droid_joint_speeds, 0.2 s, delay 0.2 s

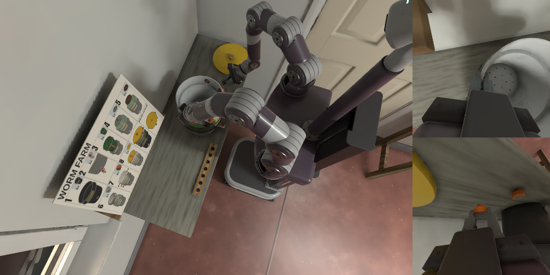R joints 35 60 34 101 -54 -48 155, 393 -259 63, 55 35 -76, -60 80 -7, 26. L joints -10 10 42 99 -86 -7 77, 495 84 285, 46 -20 -86, -37 -93 2, 9. Torso joints 807. Base. Camera 225 455 1310, 12 -28 -95, -94 -35 -2

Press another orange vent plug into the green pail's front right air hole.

[0.03, -0.27, -0.01, 0.13, -0.62, 0.07, -0.73, 1.00, 0.00, -0.01, 0.01, 0.00, 0.00, 0.00, 0.00, 1.00, 0.000, 0.000, 0.000, 0.00]
